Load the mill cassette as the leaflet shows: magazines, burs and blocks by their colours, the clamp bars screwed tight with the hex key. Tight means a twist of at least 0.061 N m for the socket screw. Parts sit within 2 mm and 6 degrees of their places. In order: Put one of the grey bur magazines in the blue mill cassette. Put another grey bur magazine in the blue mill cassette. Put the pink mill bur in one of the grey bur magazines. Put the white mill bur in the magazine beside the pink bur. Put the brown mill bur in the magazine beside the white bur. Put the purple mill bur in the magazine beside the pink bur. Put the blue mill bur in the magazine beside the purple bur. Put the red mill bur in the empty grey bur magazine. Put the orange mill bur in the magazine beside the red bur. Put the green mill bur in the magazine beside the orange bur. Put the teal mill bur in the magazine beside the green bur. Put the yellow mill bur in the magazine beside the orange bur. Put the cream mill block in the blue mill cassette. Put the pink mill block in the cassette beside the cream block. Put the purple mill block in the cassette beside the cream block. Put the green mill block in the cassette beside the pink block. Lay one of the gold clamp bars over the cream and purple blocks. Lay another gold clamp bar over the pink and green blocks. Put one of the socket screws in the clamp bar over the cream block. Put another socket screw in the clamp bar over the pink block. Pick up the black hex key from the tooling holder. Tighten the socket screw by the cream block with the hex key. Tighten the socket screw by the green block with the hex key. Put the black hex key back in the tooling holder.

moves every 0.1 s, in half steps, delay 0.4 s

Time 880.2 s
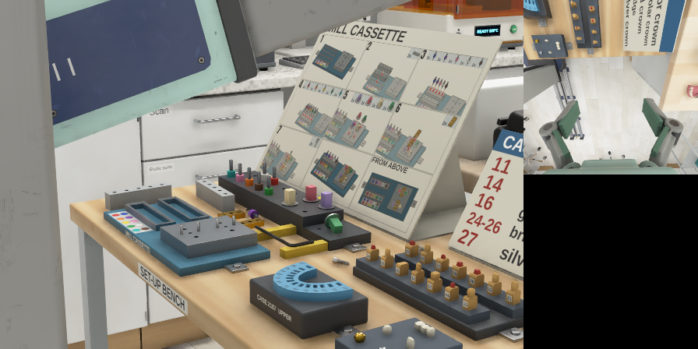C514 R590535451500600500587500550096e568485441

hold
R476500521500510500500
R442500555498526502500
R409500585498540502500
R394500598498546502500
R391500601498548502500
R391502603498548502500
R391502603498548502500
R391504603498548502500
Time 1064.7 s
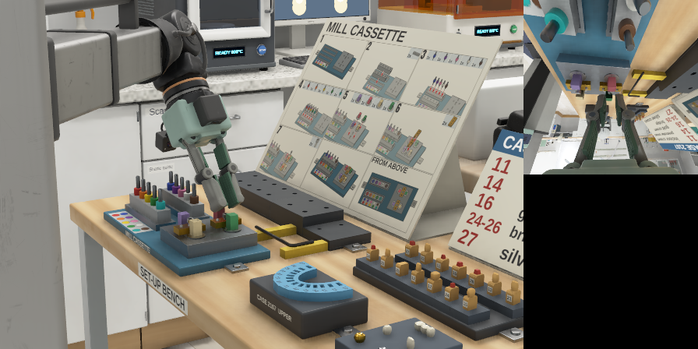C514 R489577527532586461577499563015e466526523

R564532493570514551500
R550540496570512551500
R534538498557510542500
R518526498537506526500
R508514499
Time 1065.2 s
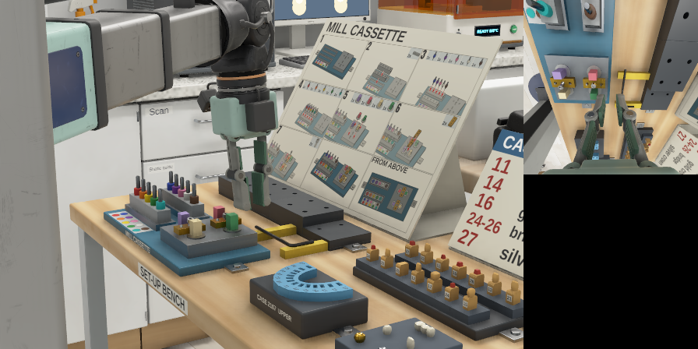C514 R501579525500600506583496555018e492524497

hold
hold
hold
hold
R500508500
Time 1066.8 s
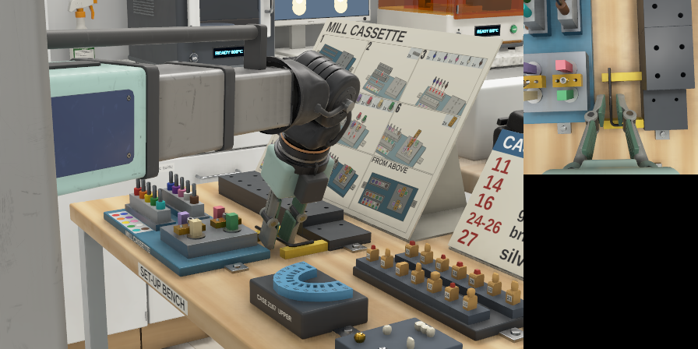C514 R506590525479590537587500549018e504537484

R500498500
R500490500
R500480502497498494500
R501464512489490471500
R501452526478482444500
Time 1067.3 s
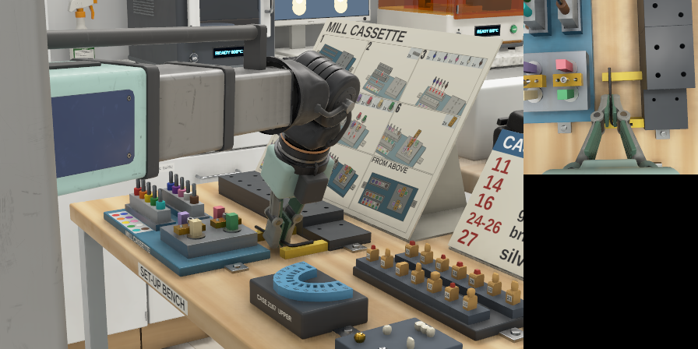C514 R506590525479590537587500549004e504537483

R497444549467476425500
R496442571461472418500
R492446591455472419500
R490450606449472421500
R487456614443474426500
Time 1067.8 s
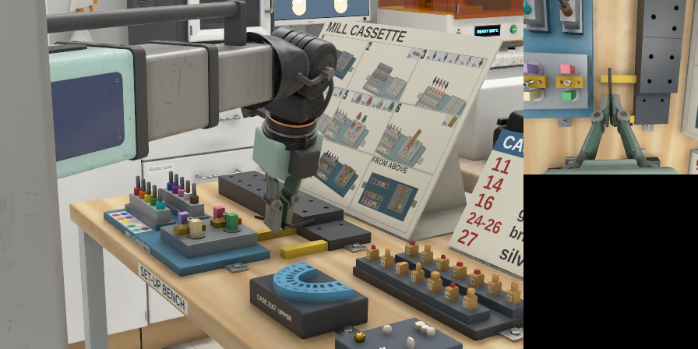C514 R506583528500596526580484558004e494528492

R487462616440476428500
R486470608434478431500
R487478596430482433500
R490486574427486438500
R494494551429490444500
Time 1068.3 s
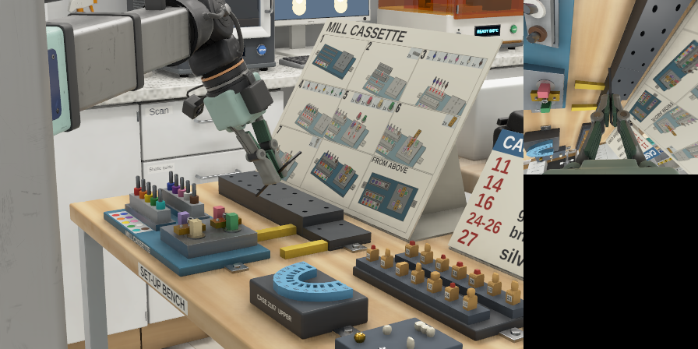C514 R504573547547588500555471579004e473524519

R497506528449494461500
R497518512473498479500
R500524502
R500524500
R500516500
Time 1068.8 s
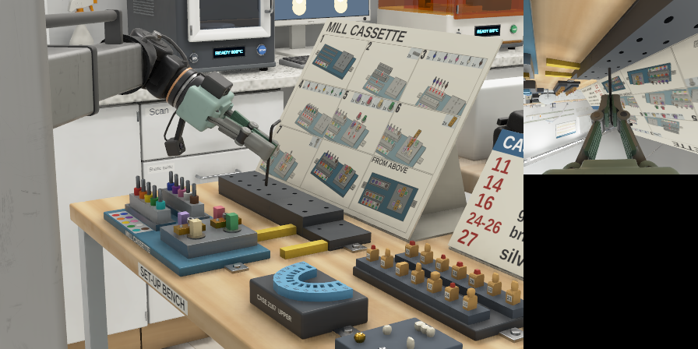C514 R502570564582550471535495593004e453538554

hold
hold
hold
R500514500
R500526500
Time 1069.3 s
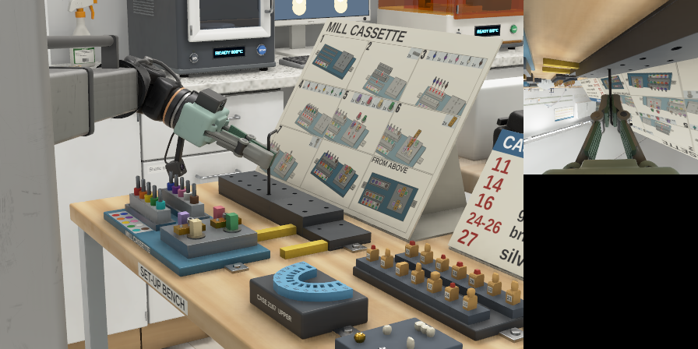C514 R502574565585542468535500594004e450547558

R500532500
R500528500
R500518500
hold
hold
hold
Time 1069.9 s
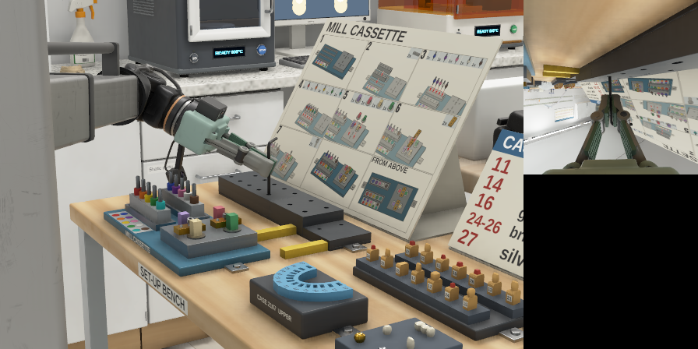C514 R502578565585542468535500594004e450551558

R500502500500500500514
hold
hold
R500500500
R496498500
R479488508
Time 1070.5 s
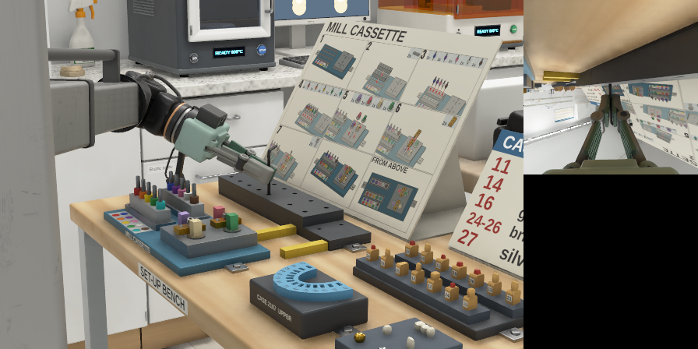C514 R502580565585542468535500594004e450553558

R461476514504502502500
R458454517529516511500
R469438513557532522497
R491432509574548530497
R504438504578556534500
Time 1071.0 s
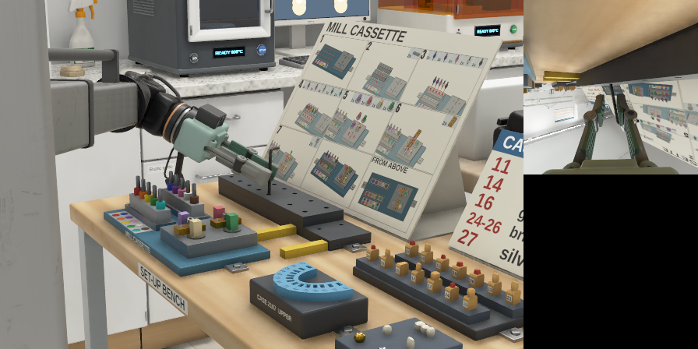C514 R500579566585543469535500594020e448551559

R514448502574564534500
R524458499570570536500
R530468497563576537500
R534480496557580540500
R532492494551582541500
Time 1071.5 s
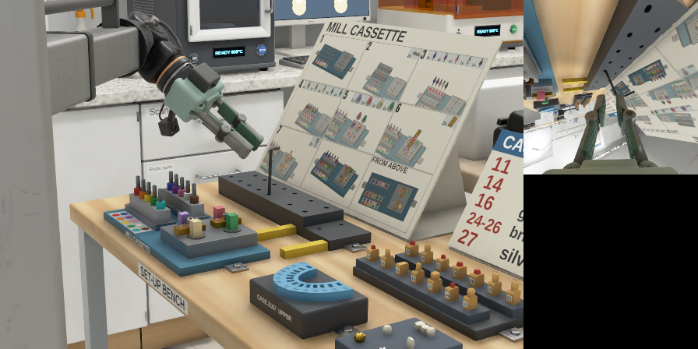C514 R496568568569566471558474578017e453530560

R530502495545584543500
R522514496535588544500
R514520496527584545500
R506518499518560532500
R502514498
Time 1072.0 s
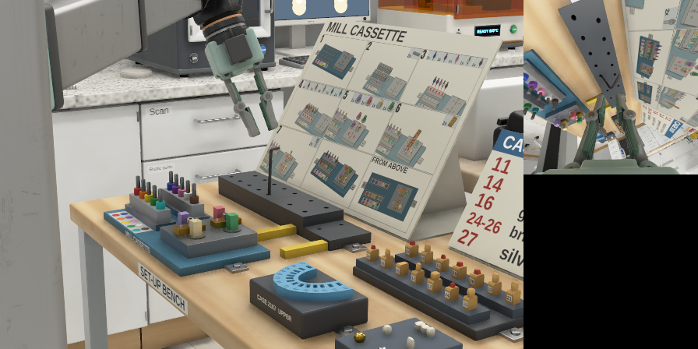C514 R502562567528594481596474512017e482510553

R500508500503510506500
R500504500500502502500
hold
hold
hold
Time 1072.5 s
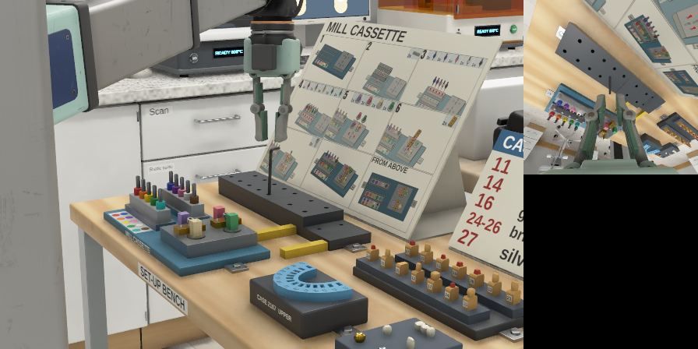C514 R505565567497600491594499466017e496511549

R500510500500502498500
R498520498500504498500
R498536498
R498544496
R500546496500502500500
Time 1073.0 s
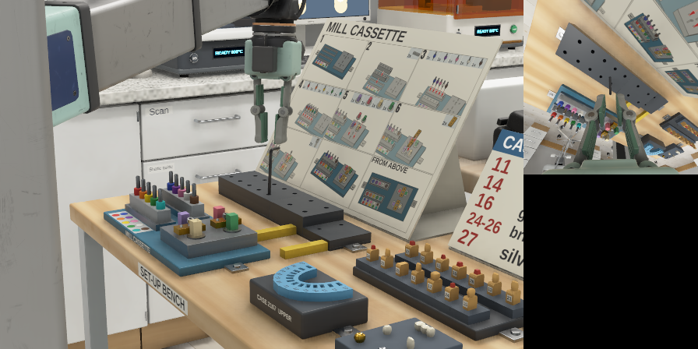C514 R505565567497600491594500465017e497511549

R500540496
R500528498
hold
hold
hold
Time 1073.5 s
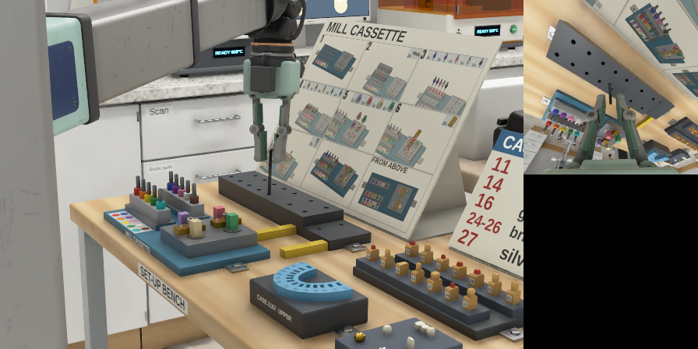C514 R504574566497600491593499463017e496519548

R500500500500500500483
hold
hold
hold
hold
hold
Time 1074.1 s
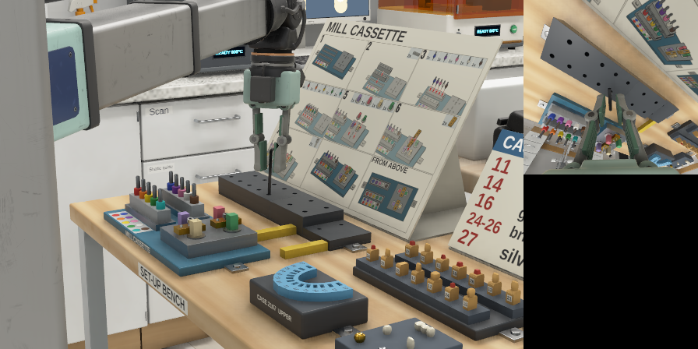C514 R504576566497600491593499463016e496520548

R500496500
R500476502
R500454504
R501438506
R500436504500492500500
R495448494502452504500
R488462479505408508500
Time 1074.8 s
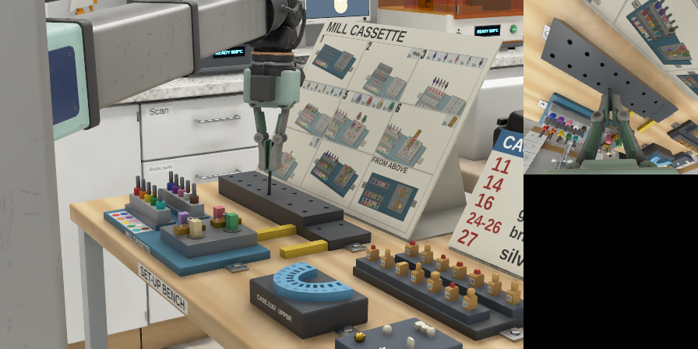C514 R504574566497600491593499463003e496517548

R475478458505374509500
R465482438507362509500
R453486419507358507500
R443488404507358507500
R436492392507358507500
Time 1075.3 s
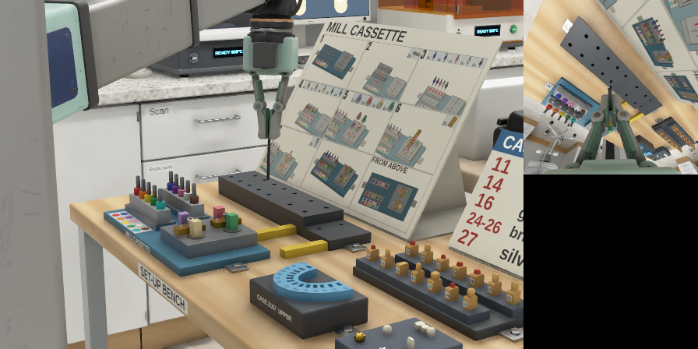C514 R503562565497600492600502495003e494508545

R435494389505358508500
R435496389505356506500
R438498392504356504500
R443502402504356504500
R450504413504356504500
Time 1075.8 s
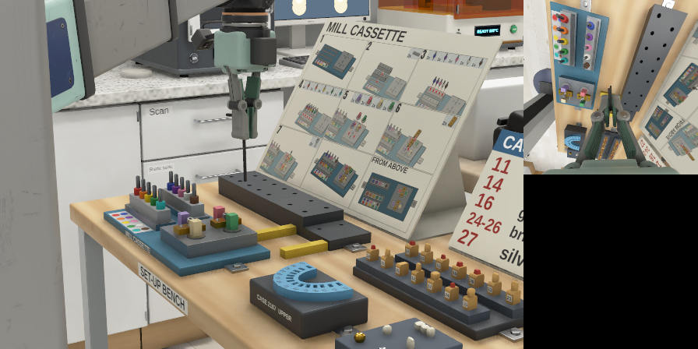C514 R492560546499600495554505584003e483506523

R463508436504356504500
R473510455504364502500
R485510475502404500500
R493508489502450500500
hold
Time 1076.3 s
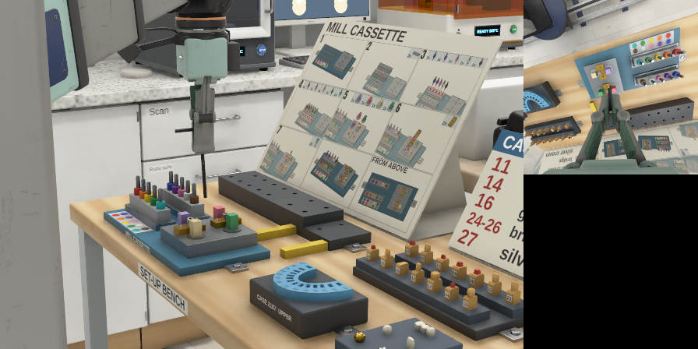C514 R480560524500600498452501588003e471507501

R500502500500496500500
hold
hold
R500510500
R500520500498500502500
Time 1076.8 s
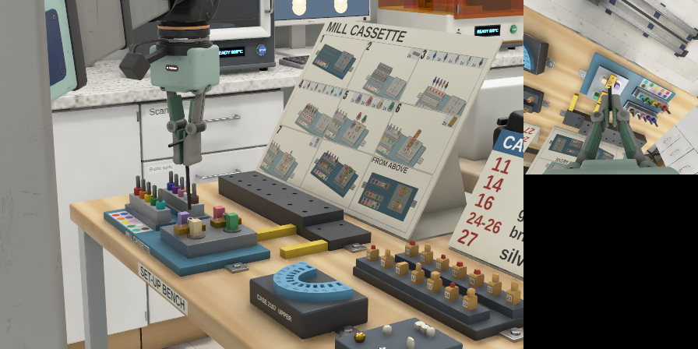C514 R478561520500600500415500552003e469508497

R500524500
R500522500498508500500
R500514500500548500500
R500512502500592500500
R500512502500626500500
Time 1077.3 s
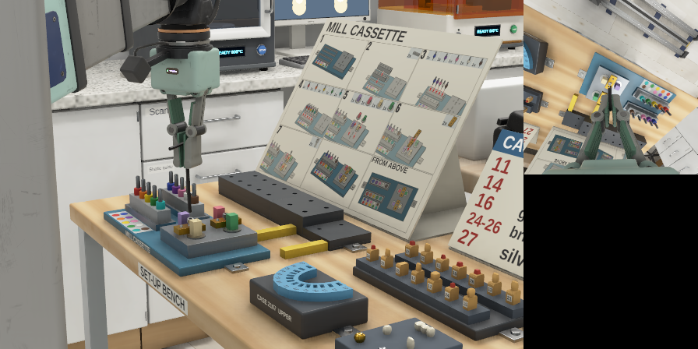C514 R478563520500600499414500552003e469511497

R500506500500638500500
R500506500500642500500
R500506500500644500500
R500506500500644500500
R500506500498644500500
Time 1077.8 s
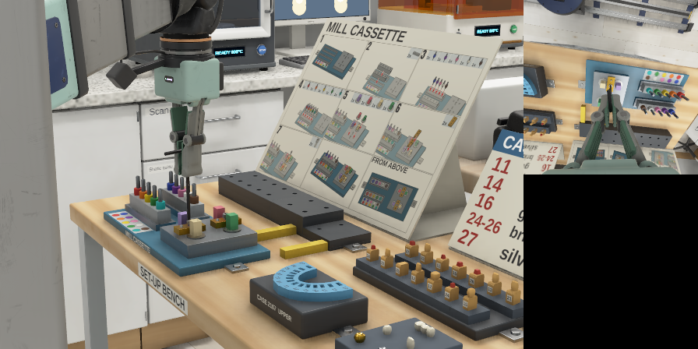C514 R478565520499600499452500588003e470512497

R500506502498644500500
R500506502500644500500
R500504500500642500500
R500504500500642500500
R500504500500644500500
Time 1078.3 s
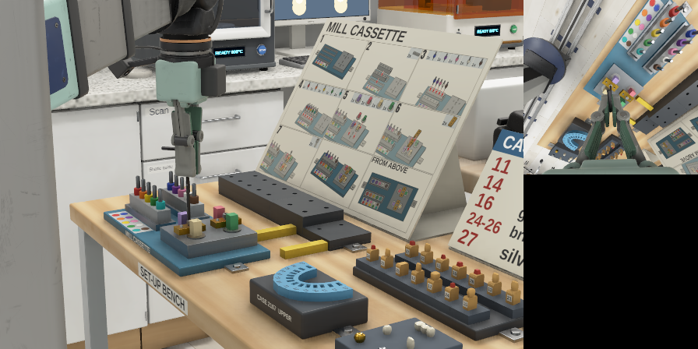C514 R478565520499600501543500590003e470512496

R500504502500644500500
R500504500500644500500
R500504500500644500500
R500504500500644500500
R500504500500644500500
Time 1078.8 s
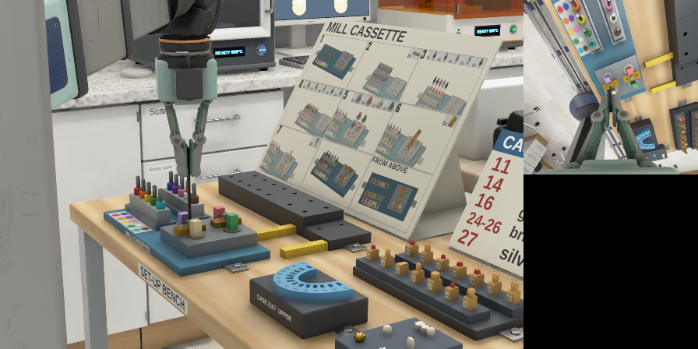C514 R478565520500600501600500507003e469512496

R500504500500642500500
R500504500502642500500
R500504500502644500500
R500504500500644500500
R500504500500644500500
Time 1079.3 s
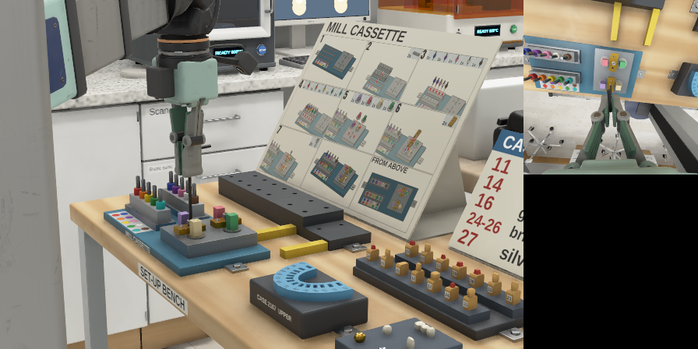C514 R478565520501600500546500411003e469512497

R500504500500644500500
R500504500500644500500
R500504500500644500500
R500504500500644500500
R500504500500636500500
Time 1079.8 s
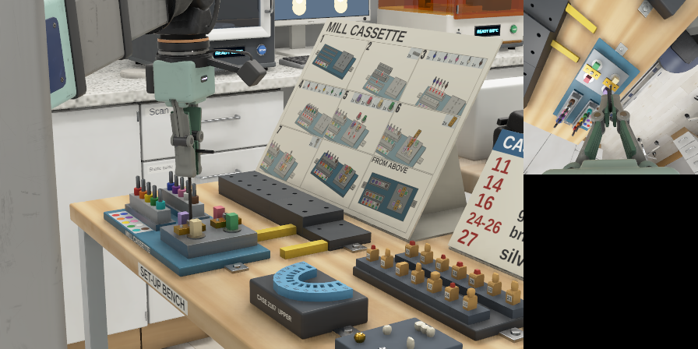C514 R478565520501600499445500416003e469512497

R500504500500596500500
R500504500500552500500
hold
hold
hold
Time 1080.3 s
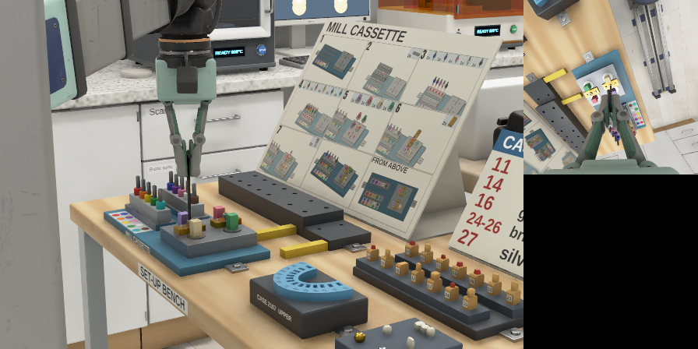C514 R478565520500600499400500504003e469512497

hold
R500496500500484500500
R500490500500462500500
R500490500500424500500
R500492500500390500500
R500496500500366500500
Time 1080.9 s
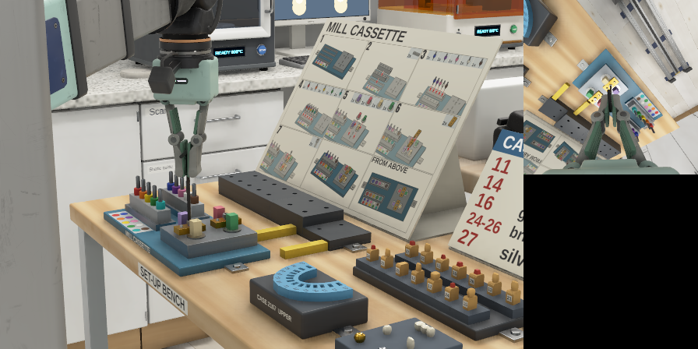C514 R478565520500600499402500518003e469512497

R502498500500356500500
R500500500500354500500
R500500502500354500500
R500500502500352500500
R500500500500352500500
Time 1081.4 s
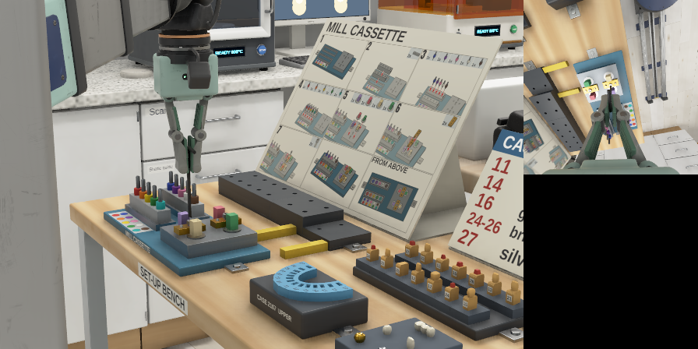C514 R478564520501600499413500452003e469510497

R500500500500352500500
R500500500500354500500
R500500502500354500500
R500500500500354500500
R500502500500352500500
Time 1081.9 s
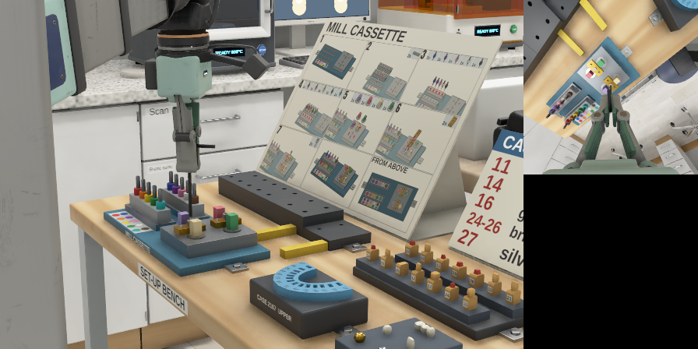C514 R478564520501600500503500400003e469510497

R500502500500352500500
R500500500500352500500
R500500500500352500500
R498500500500352500500
R498500500500352500500
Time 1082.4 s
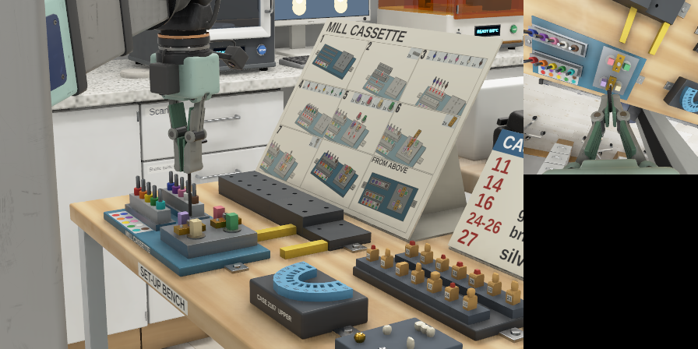C514 R478564520501600501590500456003e469511496

R500500500500354500500
R500500500500354500500
R500500500500354500500
R500500500500352500500
R500500498500352500500
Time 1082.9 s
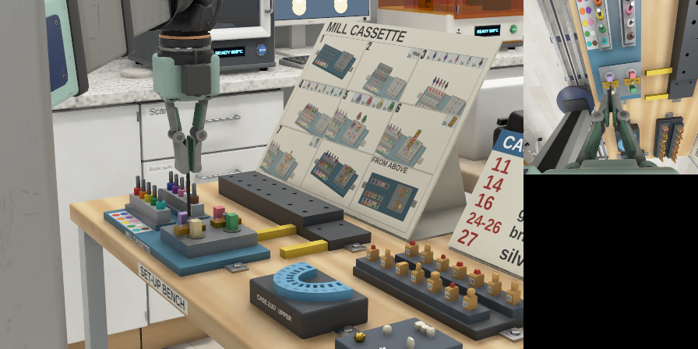C514 R478564520499600501580500559003e469511496

R500502498500360500500
R500508498500402500500
R500514500500456500500
R500512500500532500500
R500506502500592500500
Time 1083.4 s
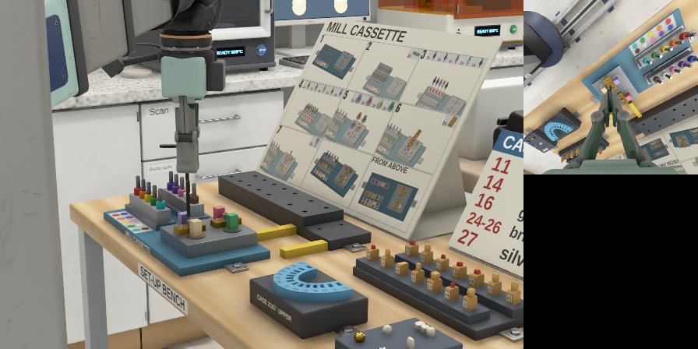C514 R478564520499600500485500599003e470511497

R500506502500632500500
R500506502500648500500
R500506500500652500500
R500506500500654500500
R500506500500654500500
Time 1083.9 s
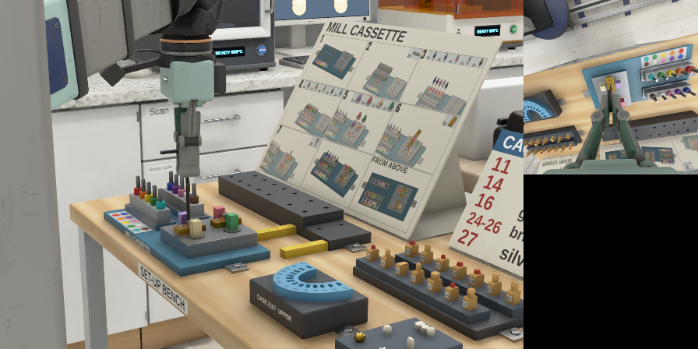C514 R478565520499600500476500597003e470512497

R500504502500654500500
R500504502500652500500
R500504502500652500500
R500504500500654500500
R500504500500654500500
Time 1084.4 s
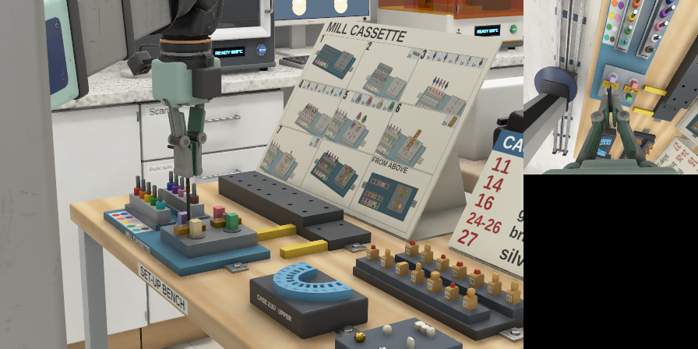C514 R478565520499600501582500557003e469512496

R500504500500654500500
R500504500500654502500
R500504500500654502500
R500504500500654500500
R500504500500654500500
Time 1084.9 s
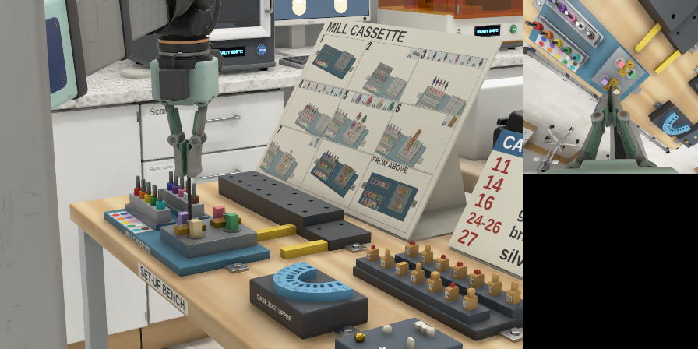C514 R478565520501600501587500451003e469512496

R500504500500654500500
R500504500500654500500
R500504500500652500500
R500504500500652500500
R500504500502654500500
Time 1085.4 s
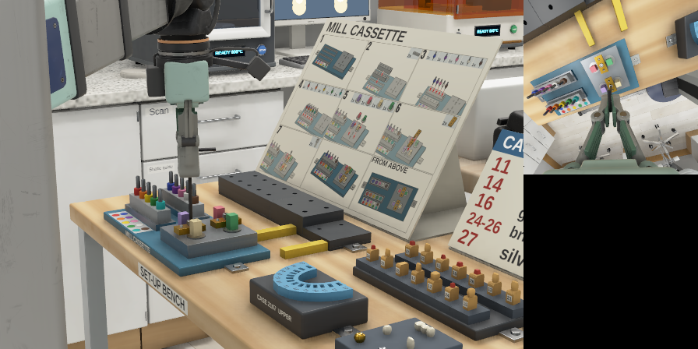C514 R478565520501600500494500400003e469512497

R500504500500654500500
R500504500500646500500
R500504500500604500500
R500504500500556500500
hold
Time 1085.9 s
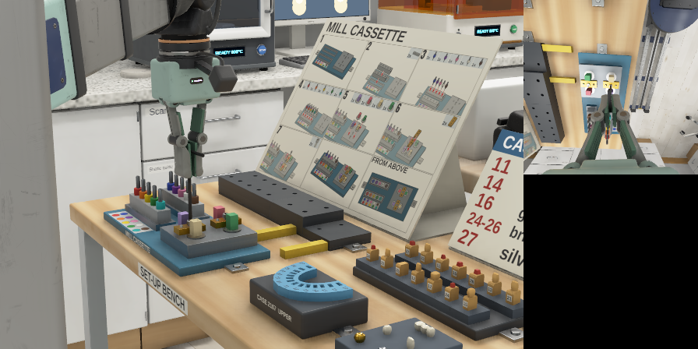C514 R478565520501600499408500462003e469512497

hold
hold
hold
R500496500500486500500
R500490500500466500500
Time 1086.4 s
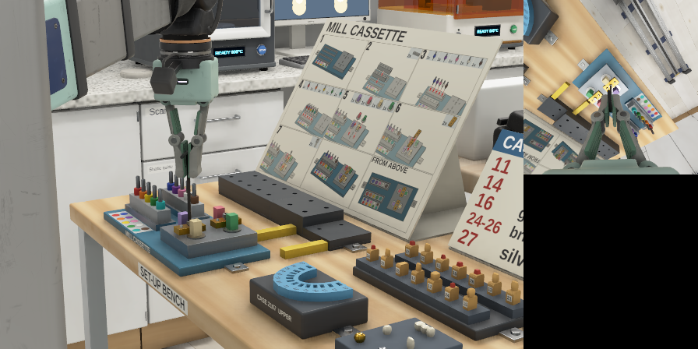C514 R478565520500600499401500517003e469512497

R500488500500426500500
R500492500500390500500
R500498500500366500500
R500500500500356500500
R500500500500354500500
R500500502500354500500
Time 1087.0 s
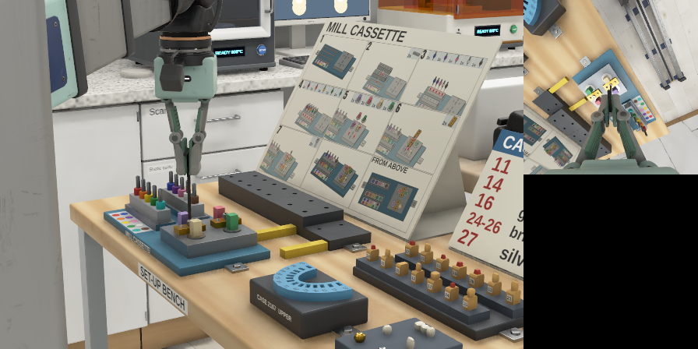C514 R478564520500600499400500490003e469511497

R500500502500352500500
R500500500500352500500
R500500500500352500500
R500500500500354500500
R500500502500354500500
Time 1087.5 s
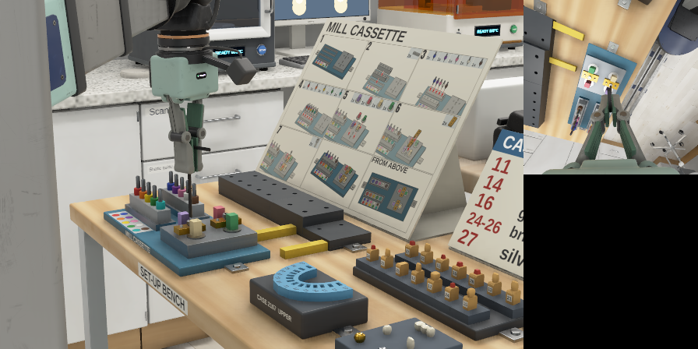C514 R478564520501600499460500408003e469511497

R500500500500352500500
R500500500500352500500
R500500500500352500500
R498500500500354500500
R498502500500354500500
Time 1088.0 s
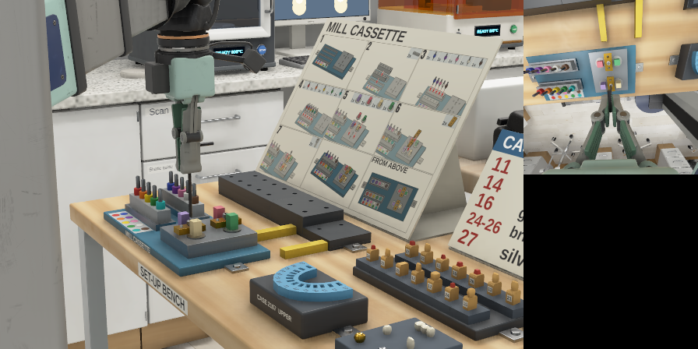C514 R478564520501600501563500422003e469511496

R500502500500352500500
R500502500500352500500
R500500500500352500500
R500500500500352500500
R500500500500352500500
